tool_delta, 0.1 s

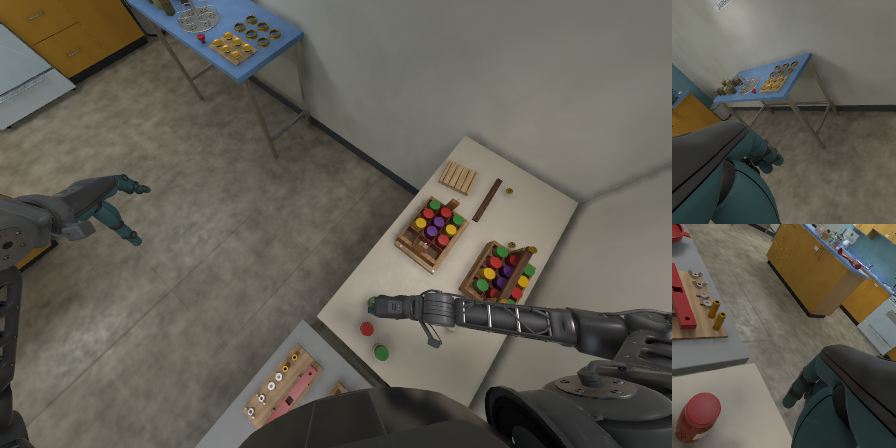R 153 796 -16, 0 100 2, -100 0 7, 38, tips 15 10 125, 15 83 126, 6 43 74, -10 41 66. L -411 431 178, 0 100 0, 18 0 -98, 96, tips 15 12 123, 21 -106 124, 4 -106 125, -13 -107 122. Base. Camera 1781, 0 94 34, 100 0 0

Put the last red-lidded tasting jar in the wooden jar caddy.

R533517511500501482499t500499500i500500500m500500500r500500499 L500500500
